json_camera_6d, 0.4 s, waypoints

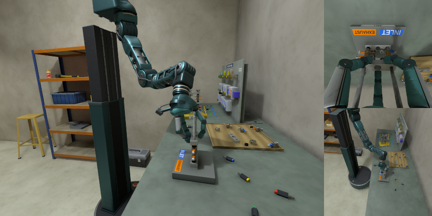R 110 103 562, 31 94 12, 67 -31 67, 34, tips 0 -24 152, 21 12 151, -24 14 153. Base. Camera 342, -3 -98 -20
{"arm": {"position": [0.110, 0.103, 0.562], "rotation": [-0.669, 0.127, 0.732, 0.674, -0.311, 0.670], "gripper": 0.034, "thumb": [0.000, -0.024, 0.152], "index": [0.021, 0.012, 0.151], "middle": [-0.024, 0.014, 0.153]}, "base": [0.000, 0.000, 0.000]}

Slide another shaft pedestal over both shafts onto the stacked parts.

{"arm": {"position": [0.111, 0.104, 0.562], "rotation": [-0.669, 0.128, 0.732, 0.674, -0.312, 0.670], "gripper": 0.045, "thumb": [0.000, -0.032, 0.152], "index": [0.027, 0.016, 0.152], "middle": [-0.027, 0.016, 0.153]}, "base": [0.000, 0.000, 0.000]}
